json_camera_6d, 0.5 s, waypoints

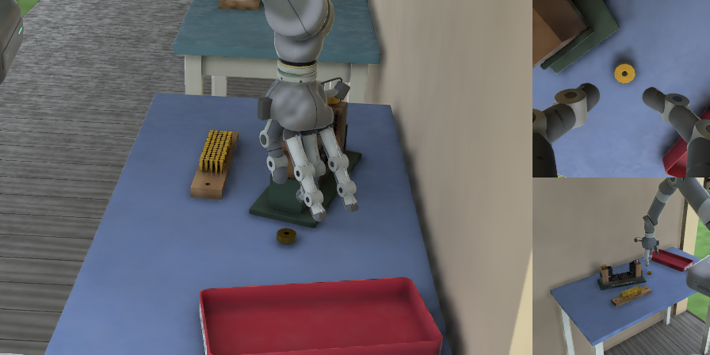R 41 5 1344, -3 89 46, 53 40 -75, 44, tips 0 -34 175, 30 117 163, 0 32 178, -30 120 161. Camera 729, 4 -89 -46
{"arm": {"position": [0.041, 0.005, 1.344], "rotation": [0.848, -0.221, 0.482, 0.530, 0.404, -0.746], "gripper": 0.044, "thumb": [0.000, -0.034, 0.175], "index": [0.030, 0.117, 0.163], "middle": [0.000, 0.032, 0.178], "ring": [-0.030, 0.120, 0.161]}}

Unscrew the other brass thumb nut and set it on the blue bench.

{"arm": {"position": [0.074, -0.141, 1.386], "rotation": [0.998, 0.054, -0.025, -0.047, 0.456, -0.889], "gripper": 0.045, "thumb": [0.000, -0.035, 0.176], "index": [0.030, 0.124, 0.158], "middle": [0.000, 0.033, 0.178], "ring": [-0.030, 0.125, 0.157]}}
